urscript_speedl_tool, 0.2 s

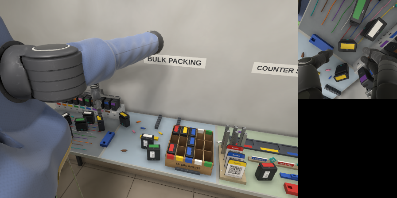R -361 756 1119, -1 100 0, -35 0 94, 85, tips 0 -55 177, 15 53 178, -15 53 178. Base. Camera 923, -1 51 86, 100 1 0

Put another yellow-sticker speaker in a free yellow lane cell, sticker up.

speedl(in_tool([0.002, -0.001, 0.028, 0.00, 0.00, 0.00]), a=5)
rq_move(112)
set_thumb([0.000, 0.000, 0.000])
set_index([0.000, 0.000, 0.000])
set_middle([0.000, 0.000, 0.000])
set_base([0.000, 0.000, 0.00])
